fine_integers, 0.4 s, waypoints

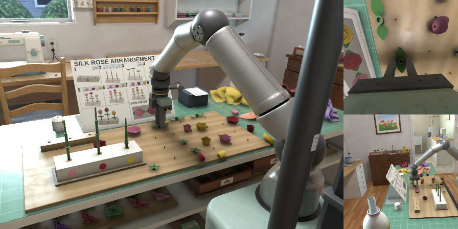R 612 111 35, 0 0 -100, -100 -5 0, 28. Camera -359 564 526, 82 -43 -39, -45 -89 3
61212,11106,3492,22743,-21643,45,2759

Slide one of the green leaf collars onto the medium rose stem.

61226,11143,2628,22740,-21645,50,2195
